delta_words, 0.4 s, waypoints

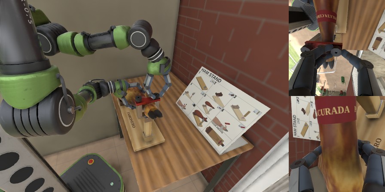R -29 454 571, 77 63 11, -51 71 -49, 78, tips 0 -43 145, 12 50 147, -12 55 146. L 50 339 455, -2 98 -18, 97 7 23, 18, tips 0 18 144, 12 -18 146, -12 -16 146. Base. Camera 646, 0 61 79, 100 0 0

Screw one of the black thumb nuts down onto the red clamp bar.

R left 2 up 5 near 2 tipaway 0 close 14t500528494i500469496m500465497 L right 1 up 1 near 1 cw 8 tipright 1 close 15t500488496i500511496m500511496 B500500500
